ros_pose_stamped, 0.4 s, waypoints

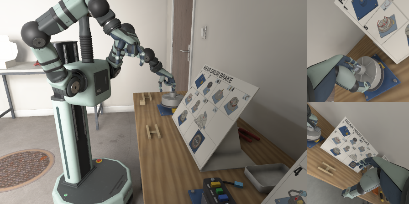R 443 -303 307, -2 0 -100, 98 18 -2, 75, tips 13 -5 104, 20 83 105, 5 83 105, -9 34 56. L 501 17 123, 0 1 -100, -82 -58 -1, 35, tips 13 -8 104, 14 -75 105, 5 -36 62, -8 -34 55. Base. Camera 764 -993 421, -30 89 -33, 95 32 0
right_pose: {position: {x: 0.4434, y: -0.3025, z: 0.3072}, orientation: {x: -0.640, y: -0.768, z: 0.007, w: 0.008}}
right_gripper: {position: 0.0750}
right_thumb: {thumb_x: 0.0128, thumb_y: -0.0046, thumb_z: 0.1041}
right_index: {index_x: 0.0202, index_y: 0.0828, index_z: 0.1050}
right_middle: {middle_x: 0.0053, middle_y: 0.0834, middle_z: 0.1053}
right_ring: {ring_x: -0.0085, ring_y: 0.0336, ring_z: 0.0555}
left_pose: {position: {x: 0.5006, y: 0.0174, z: 0.1230}, orientation: {x: -0.888, y: 0.460, z: 0.001, w: 0.006}}
left_gripper: {position: 0.0346}
left_thumb: {thumb_x: 0.0126, thumb_y: -0.0083, thumb_z: 0.1041}
left_index: {index_x: 0.0140, index_y: -0.0747, index_z: 0.1052}
left_middle: {middle_x: 0.0053, middle_y: -0.0363, middle_z: 0.0623}
left_ring: {ring_x: -0.0082, ring_y: -0.0337, ring_z: 0.0555}
base: {forward: 0.0000, left: 0.0000, turn_left: 0.000}

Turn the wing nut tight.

right_pose: {position: {x: 0.4416, y: -0.3011, z: 0.3083}, orientation: {x: -0.640, y: -0.768, z: 0.007, w: 0.007}}
right_gripper: {position: 0.0748}
right_thumb: {thumb_x: 0.0127, thumb_y: -0.0046, thumb_z: 0.1041}
right_index: {index_x: 0.0201, index_y: 0.0833, index_z: 0.1051}
right_ring: {ring_x: -0.0086, ring_y: 0.0335, ring_z: 0.0550}
left_pose: {position: {x: 0.4942, y: 0.0601, z: 0.1228}, orientation: {x: -0.848, y: 0.531, z: 0.002, w: 0.003}}
left_gripper: {position: 0.0319}
left_index: {index_x: 0.0118, index_y: -0.0690, index_z: 0.1055}
left_middle: {middle_x: 0.0053, middle_y: -0.0363, middle_z: 0.0624}
left_ring: {ring_x: -0.0082, ring_y: -0.0339, ring_z: 0.0550}
base: {forward: 0.0000, left: -0.0001, turn_left: 0.000}
